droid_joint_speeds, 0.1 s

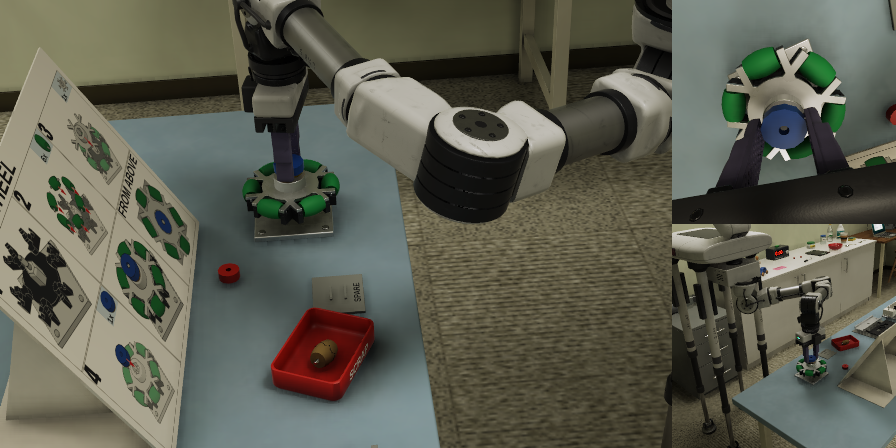R joints -44 98 79 108 79 98 125, 700 -83 85, 0 0 -100, 18 98 0, 37. Torso joints 494. Base. Camera 644 1114 810, 0 -82 -57, -100 4 -6

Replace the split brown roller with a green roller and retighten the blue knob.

[0.01, -0.03, -0.03, 0.00, 0.02, 0.04, 1.87, 1.00, -0.003, 0.000, 0.000, 0.00]
